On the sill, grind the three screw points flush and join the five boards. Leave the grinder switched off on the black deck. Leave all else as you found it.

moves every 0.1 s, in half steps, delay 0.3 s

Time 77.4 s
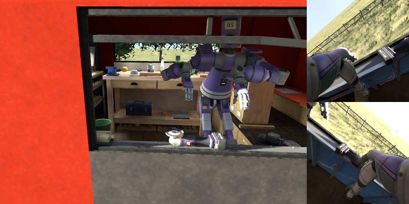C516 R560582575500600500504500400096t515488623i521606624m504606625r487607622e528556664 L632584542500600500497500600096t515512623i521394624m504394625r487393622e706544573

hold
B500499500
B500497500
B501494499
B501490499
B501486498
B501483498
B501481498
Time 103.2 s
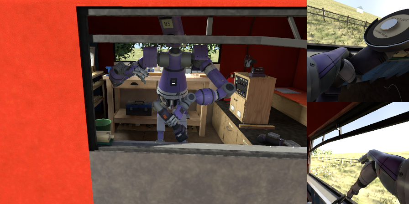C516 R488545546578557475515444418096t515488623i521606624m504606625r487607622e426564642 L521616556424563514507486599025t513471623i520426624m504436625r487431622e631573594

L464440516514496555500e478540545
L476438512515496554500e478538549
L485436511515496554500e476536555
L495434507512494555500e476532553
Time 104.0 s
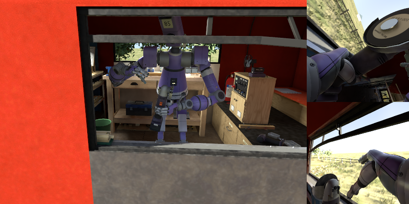C516 R488545547578557475515444418096t515488623i521606624m504606625r487607622e426564642 L506591560403482513518474595024t510470622i520426624m504436625r487430623e621590614

L549438496503492557500
L561444494501490556500
L569448493499486556500
L582454494497484555500
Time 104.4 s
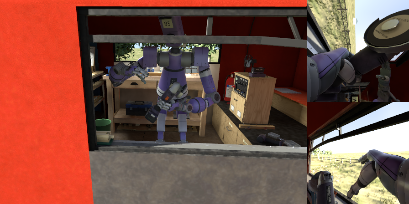C516 R488545547578557475515444418096t515488623i521606624m504606625r487607622e426564642 L514578559419442506524477594024t511470622i520426624m504436624r487431622e616595625

L590460495495482554500
L597468496494478553500e471510536
L602476498494474553500e464510535
L606486504492470551500e466506531
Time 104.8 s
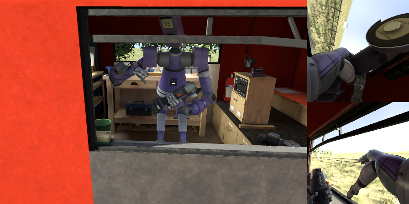C516 R488545547578557475515444418096t515488623i521606624m504606625r487607622e426564642 L532569557449414500522487597023t511469622i520426624m504437624r487433622e611597632

L604496505493470545500t506474489i500522494m500505498r501505499e468504526
L579492508493476534500t506476490i500518496m500502500e474504516
L552492506495484524500e488502504
L522490505497492512500e497502497
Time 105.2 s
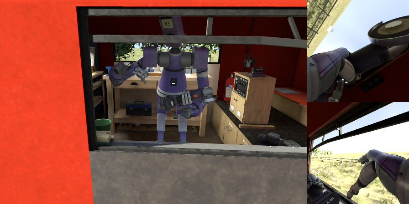C516 R488545546578557475515444418096t515488623i521606624m504606625r487607622e426564642 L556567557485401497505497600009t513462619i521431623m504446620r487437621e605599640

hold
hold
hold
L499486502497500501500
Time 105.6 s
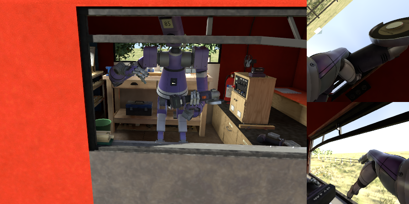C516 R488545546578557475515444418096t515488623i521606624m504606625r487607622e426564642 L567568557500400499494499600009t513464620i522432623m504447621r488439620e602600642

hold
Lt498510501i500490500r500499500
Lt497519501i499491499r500499500
Lt497520501i499492498r500501500
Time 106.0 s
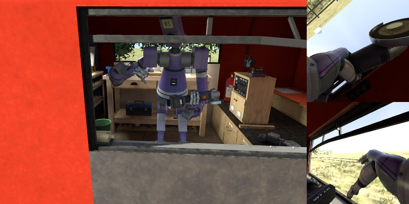C516 R488545547578557475515444418096t515488623i521606624m504606625r487607622e426564642 L567568558500400499494499600009t513464620i522432623m504447621r488439620e602600642

Lt498516501i499492498r500501500
Li500490499
Lt501502500i501495501
Lt502496499
